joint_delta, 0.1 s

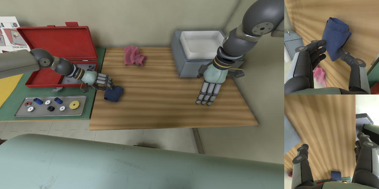R joints 127 47 -120 123 -75 19 -15, 448 -232 164, 1 1 -100, -100 3 -1, 126, tips 0 -76 145, 23 74 147, 0 73 147, -23 74 147. L joints 101 74 -121 110 -37 27 50, 479 249 57, 10 -69 -72, -12 71 -69, 31, tips 0 25 145, 23 -23 146, 0 -23 147, -23 -23 147. Torso joints 673. Base. Camera 123 8 585, 52 6 -85, 11 -99 0

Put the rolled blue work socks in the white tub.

R500500500501500500501500t500500500i500500500m500500500r500500500 L511512503502484508495499t500500500i500500500m500500500r500500500 B500500500
